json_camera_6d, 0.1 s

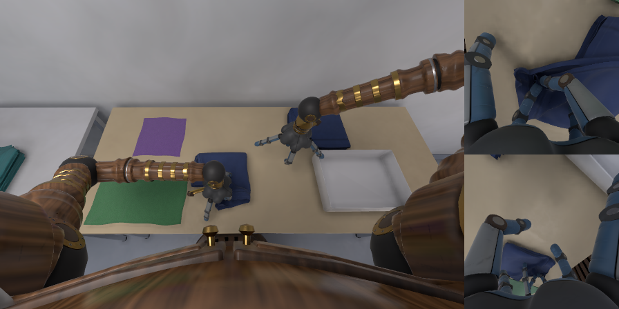R 256 -13 859, 0 47 88, -22 86 -46, 66, tips 0 -43 179, 146 0 158, 0 43 179, -144 0 159. L -62 193 887, 0 47 88, -89 -40 21, 0, tips 0 8 177, 118 0 176, 0 -11 175, -116 0 177. Base. Camera 1704, 0 -47 -88
{"right": {"position": [0.256, -0.013, 0.859], "rotation": [0.976, 0.196, -0.100, -0.220, 0.859, -0.463], "gripper": 0.066, "thumb": [0.000, -0.043, 0.179], "index": [0.146, 0.000, 0.158], "middle": [0.000, 0.043, 0.179], "ring": [-0.144, 0.000, 0.159]}, "left": {"position": [-0.062, 0.193, 0.887], "rotation": [-0.448, 0.790, -0.418, -0.894, -0.396, 0.211], "gripper": 0.000, "thumb": [0.000, 0.008, 0.177], "index": [0.118, 0.000, 0.176], "middle": [0.000, -0.011, 0.175], "ring": [-0.116, 0.000, 0.177]}, "base": [0.000, 0.000, 0.000]}

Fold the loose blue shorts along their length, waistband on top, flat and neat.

{"right": {"position": [0.256, -0.013, 0.859], "rotation": [0.975, 0.196, -0.101, -0.220, 0.859, -0.463], "gripper": 0.066, "thumb": [0.000, -0.044, 0.179], "index": [0.147, 0.000, 0.157], "middle": [0.000, 0.043, 0.179], "ring": [-0.147, 0.000, 0.157]}, "left": {"position": [-0.063, 0.194, 0.882], "rotation": [-0.448, 0.790, -0.418, -0.894, -0.395, 0.211], "gripper": 0.000, "thumb": [0.000, -0.016, 0.159], "index": [0.116, 0.000, 0.177], "middle": [0.000, 0.021, 0.150], "ring": [-0.116, 0.000, 0.177]}, "base": [0.000, 0.000, 0.000]}
